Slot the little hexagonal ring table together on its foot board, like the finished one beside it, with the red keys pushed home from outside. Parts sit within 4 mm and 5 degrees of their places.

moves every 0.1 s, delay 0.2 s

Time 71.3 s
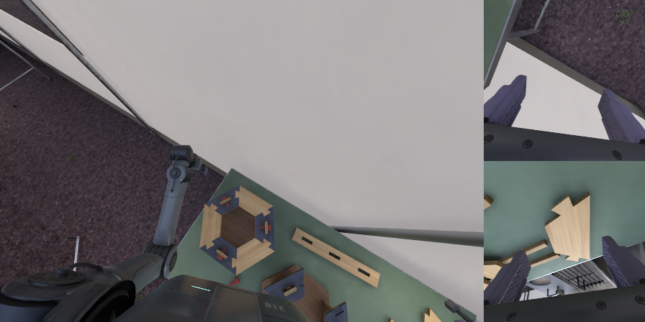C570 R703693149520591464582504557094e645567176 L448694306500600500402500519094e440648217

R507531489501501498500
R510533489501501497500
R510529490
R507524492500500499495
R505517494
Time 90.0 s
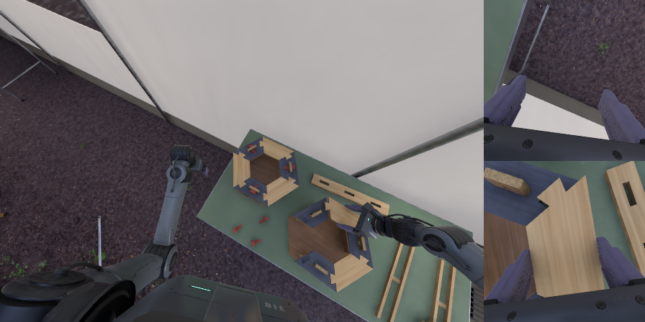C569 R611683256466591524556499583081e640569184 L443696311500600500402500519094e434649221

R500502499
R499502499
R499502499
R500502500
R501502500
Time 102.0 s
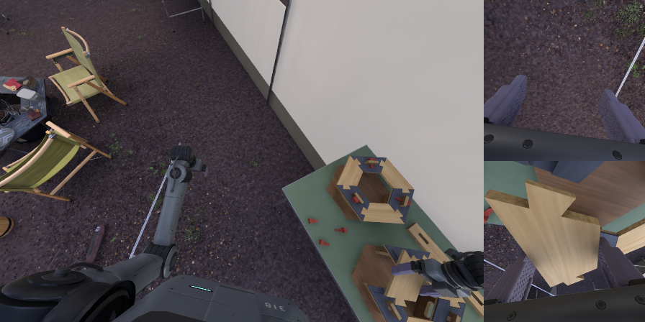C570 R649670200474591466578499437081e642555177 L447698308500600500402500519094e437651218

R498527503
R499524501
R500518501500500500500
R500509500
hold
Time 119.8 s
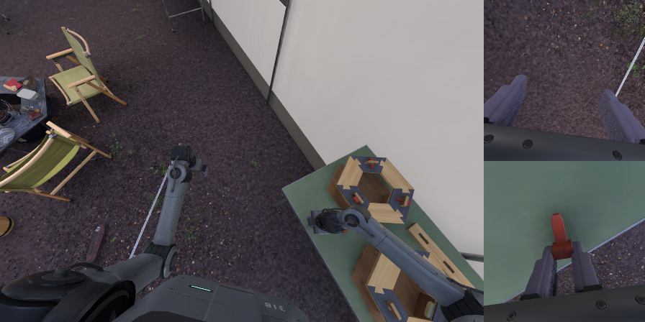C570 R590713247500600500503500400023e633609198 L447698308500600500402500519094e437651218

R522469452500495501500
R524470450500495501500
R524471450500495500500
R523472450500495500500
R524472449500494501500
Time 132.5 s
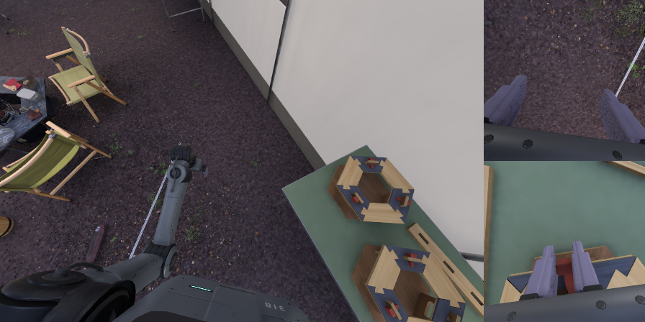C570 R706686157519597484437500422023e642560174 L447698308500600500402500519094e437651218

R496500504
R496500504
R495500503
R495500503
R496500503
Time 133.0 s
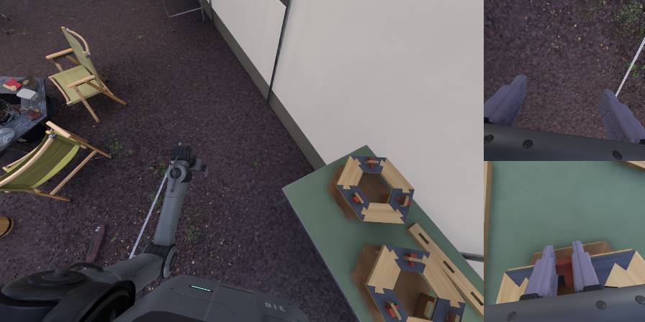C570 R703686159520597484437500422023e642558174 L447698308500600500402500519094e437651218

R496500504
R496499504
R495499504
R495500504
R496500503
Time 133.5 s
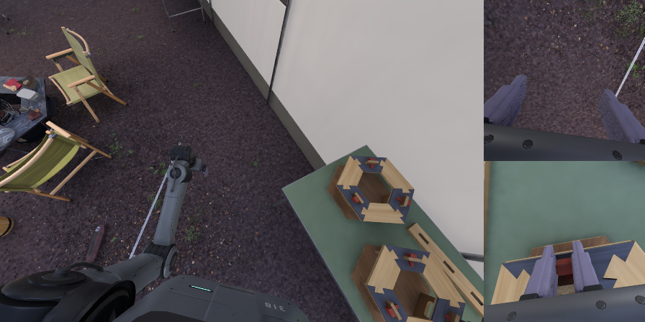C570 R701686160520597484437500422023e642557174 L447698308500600500402500519094e437651218

hold
hold
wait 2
R499500501
R498500501
R498499501
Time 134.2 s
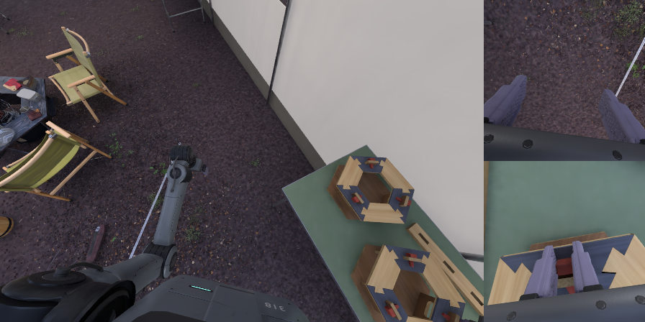C570 R699686162519597484437500422023e642556174 L447698308500600500402500519094e437651218

R499500501
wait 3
R500500500
hold
R501500499
R502500499
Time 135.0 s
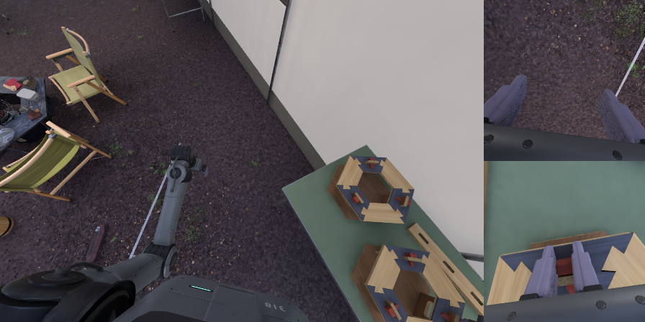C570 R699686162519597484437500422023e642556174 L447698308500600500402500519094e437651218

hold
hold
hold
R500489500500500500540
R500478500500500500540
R501467500500500500540
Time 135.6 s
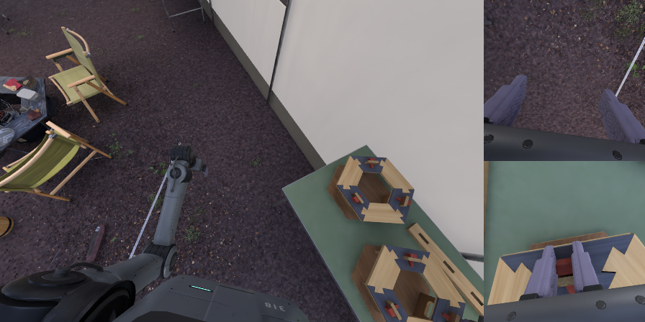C570 R699686162519597484437500422023e642556174 L447698308500600500402500519094e437651218

R500461500500500500540
R500460500500500500540e489468492
R500463500500500500540
R500470500500500501531
R500478500
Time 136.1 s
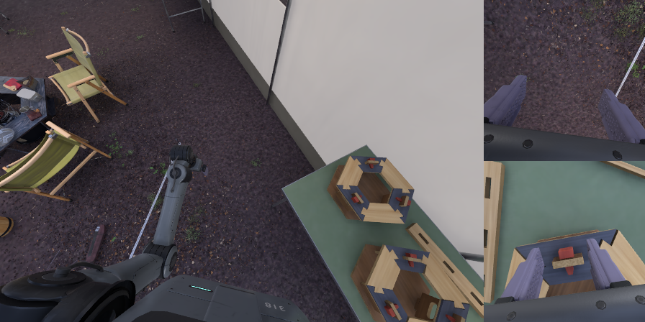C570 R699669162520597484437500422063e638541171 L447698308500600500402500519094e437651218

R500489500
hold
R500500500
hold
hold
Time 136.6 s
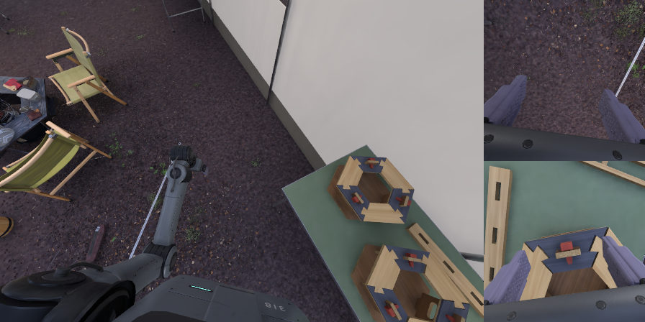C570 R699659162519597484437499422094e635534170 L447698308500600500402500519094e437651218

hold
R498510502503500503474
R496521504507500507500
R493529505509500511500
R493532506510499512500
R494532505509499510500
R496531504507500507500
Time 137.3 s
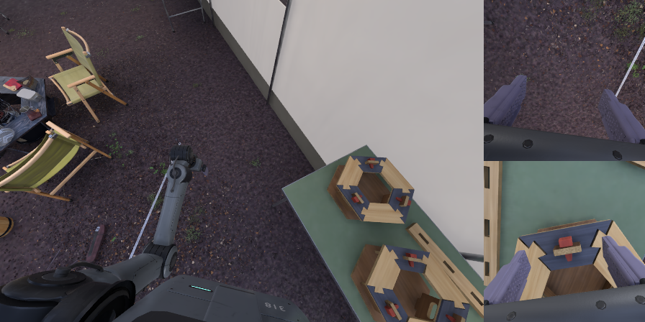C570 R697666163509599492437500422094e637541169 L447698308500600500402500519094e437651218

R498525502504500504500
R499518501502500502500
R500511500
R499508500
R500505500500500500500
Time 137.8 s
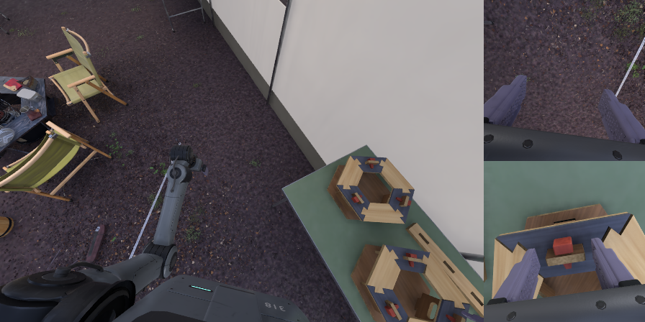C570 R696681165497600503438500422068e641556170 L447698308500600500402500519094e437651218

hold
hold
hold
hold
R499500499500500500460
R499500499500500500460
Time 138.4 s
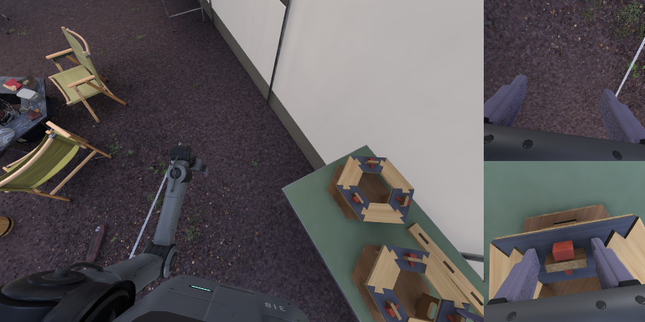C570 R695684165496600504438501422068e641558171 L447698308500600500402500519094e437651218

R500500500500500500460
hold
R500500500500500500460
R500500500500500500460
R500500500500500500490
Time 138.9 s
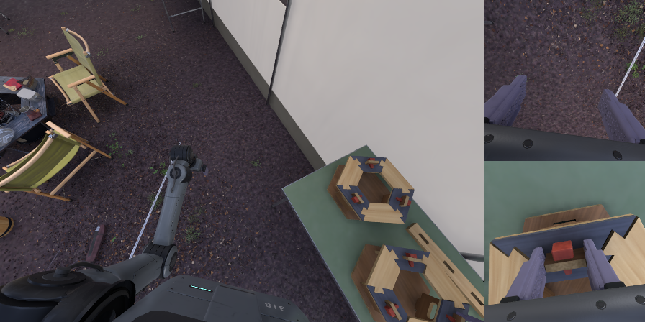C570 R695684165496600504438501422050e641558171 L447698308500600500402500519094e437651218

R500499500500500500490
R500498500500500500490
R500497500499500500500
R500497500499500499500
R500498500499500498500
hold
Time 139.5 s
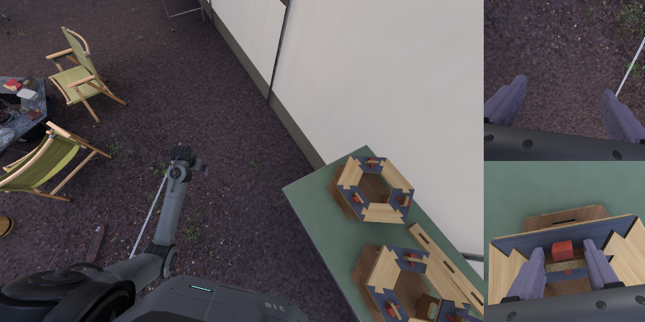C570 R695683165496600503438500422050e641558171 L447698308500600500402500519094e437651218

R500500500499500499500
hold
hold
hold
hold
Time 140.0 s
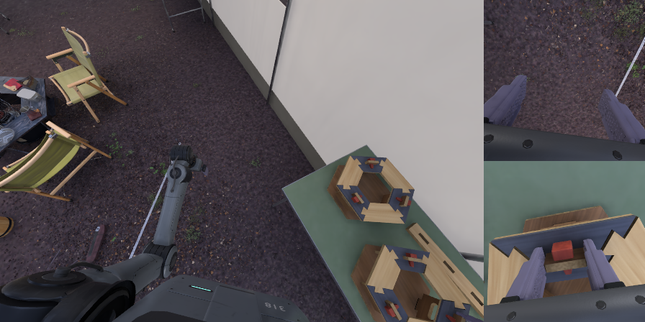C570 R695683165499600501438500422050e641556171 L447698308500600500402500519094e437651218

R501500500
R501502500
R500503500
R500503500
R500503500
R501503500
R501503500
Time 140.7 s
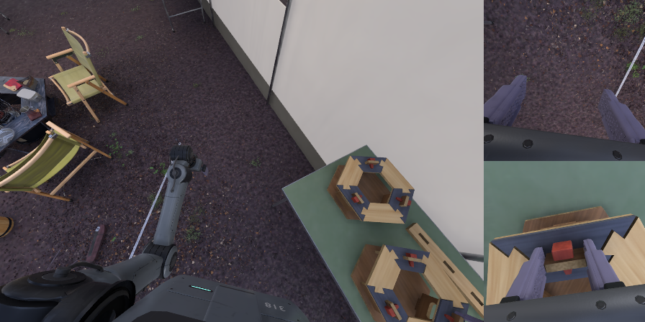C570 R695685165499600501438500422050e641558171 L447698308500600500402500519094e437651218

R500503499
R500503499
R500502500
hold
hold
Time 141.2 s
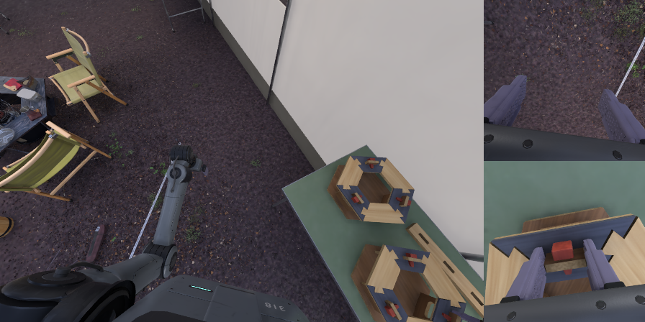C570 R695686165499600502438500422050e642559172 L447698308500600500402500519094e437651218

R500499500500500500500
hold
hold
hold
R500500500500500500517
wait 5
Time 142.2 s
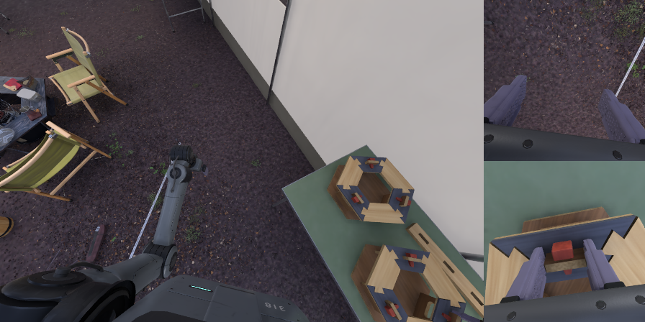C570 R695686165499600502438500422052e642559171 L447698308500600500402500519094e437651218

R500498500
R500493500
R501485500
R501475500
R501466499500500500528
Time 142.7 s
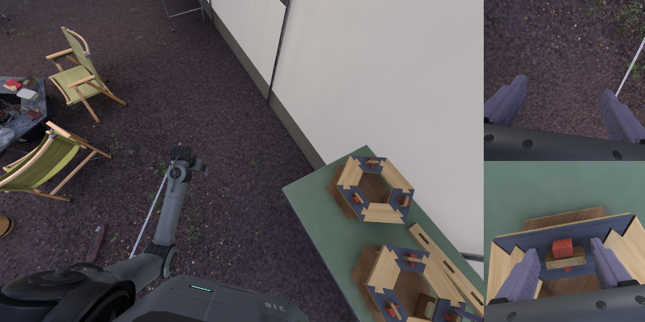C570 R695684165499600502438500422067e641558171 L447698308500600500402500519094e437651218

R502457498
R503452497
R504450497
R504451497
R504453497
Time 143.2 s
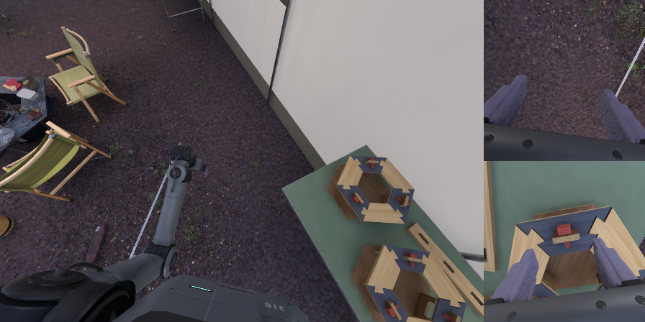C570 R696662164499600502438501422079e637542168 L447698308500600500402500519094e437651218

R503460497
R502469498
R501479499
R501490499
hold
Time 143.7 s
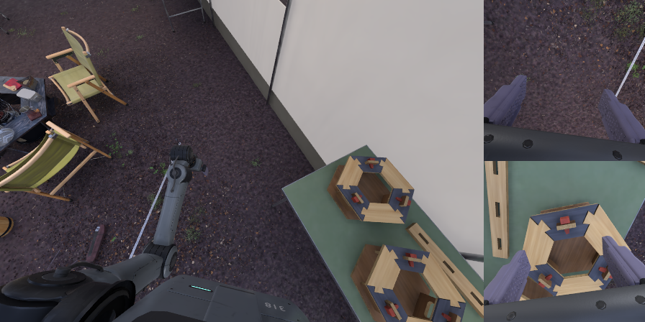C570 R698640163499600502438501422094e631527168 L447698308500600500402500519094e437651218

hold
hold
hold
hold
hold
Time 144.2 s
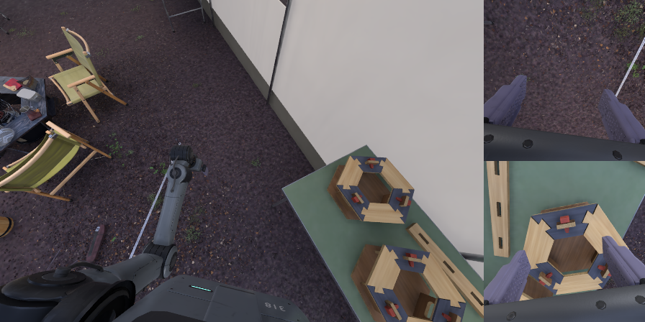C570 R698639162499600502438500422094e631526168 L447698308500600500402500519094e437651218

hold
hold
hold
hold
hold
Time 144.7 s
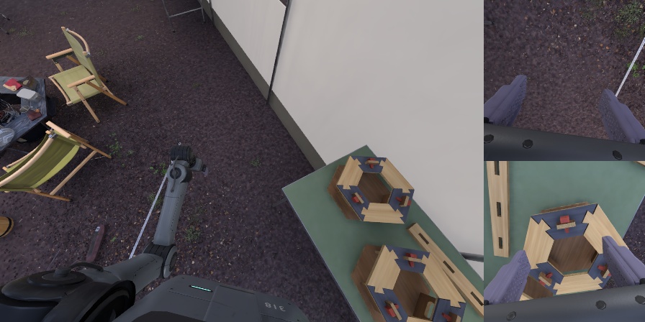C570 R698639162499600502438500422094e631526168 L447698308500600500402500519094e437651218

done
